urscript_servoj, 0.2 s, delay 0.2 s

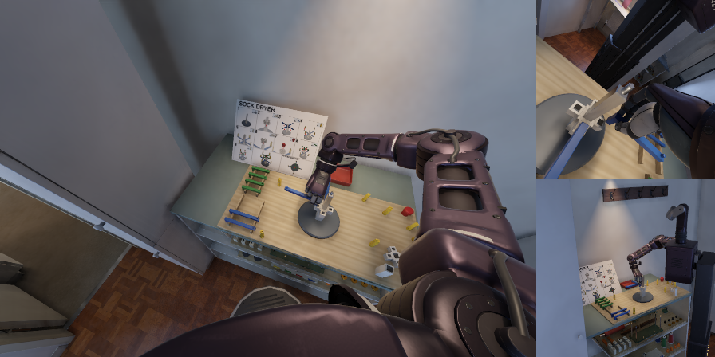R joints 83 51 -115 80 128 -77 -130, 406 -244 158, 1 7 -100, -81 59 3, 7, tips 12 30 105, 19 49 105, 5 49 106, -9 35 47, -18 36 43. Torso joints 899. Base. Camera 124 -18 711, 59 -12 -80, -20 -98 0
servoj([1.4425, 0.8899, -2.0147, 1.3946, 2.2345, -1.3452, -2.2677])
rq_move(234)
set_thumb([0.012, 0.030, 0.105])
set_index([0.019, 0.049, 0.105])
set_middle([0.005, 0.049, 0.106])
set_ring([-0.009, 0.035, 0.047])
set_little([-0.018, 0.036, 0.043])
set_torso([0.899])
set_base([0.000, 0.000, 0.0000])

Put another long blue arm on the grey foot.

servoj([1.4598, 0.8450, -2.0842, 1.3260, 2.2690, -1.3993, -2.3915])
rq_move(255)
set_thumb([0.014, 0.049, 0.097])
set_index([0.018, 0.040, 0.102])
set_middle([0.004, 0.039, 0.101])
set_base([0.000, 0.000, 0.0004])
